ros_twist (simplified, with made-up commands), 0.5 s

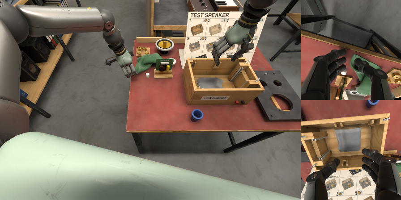R 643 -196 1016, 0 0 -100, -23 97 0, 56, tips 0 -38 145, 23 36 147, 0 36 147, -23 36 147. L 629 250 843, 10 -21 -97, 89 46 -1, 20, tips 0 19 144, 23 -20 147, 0 -19 146, -23 -19 146. Base. Camera 123 17 1403, 52 12 -85, 23 -97 0

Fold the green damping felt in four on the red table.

right_twist: {linear: {x: 0.000, y: 0.000, z: 0.000}, angular: {x: 0.00, y: 0.00, z: 0.00}}
right_gripper: {position: 0.056}
right_thumb: {thumb_x: 0.000, thumb_y: 0.000, thumb_z: 0.000}
right_index: {index_x: 0.000, index_y: 0.000, index_z: 0.000}
right_middle: {middle_x: 0.000, middle_y: 0.000, middle_z: 0.000}
right_ring: {ring_x: 0.000, ring_y: 0.000, ring_z: 0.000}
left_twist: {linear: {x: 0.006, y: -0.027, z: -0.027}, angular: {x: 0.12, y: 0.05, z: 0.39}}
left_gripper: {position: 0.026}
left_thumb: {thumb_x: 0.000, thumb_y: 0.000, thumb_z: 0.000}
left_index: {index_x: 0.000, index_y: 0.000, index_z: 0.000}
left_middle: {middle_x: 0.000, middle_y: 0.000, middle_z: 0.000}
left_ring: {ring_x: 0.000, ring_y: 0.000, ring_z: 0.000}
cmd_vel: {linear: {x: 0.000, y: 0.000}, angular: {z: 0.000}}
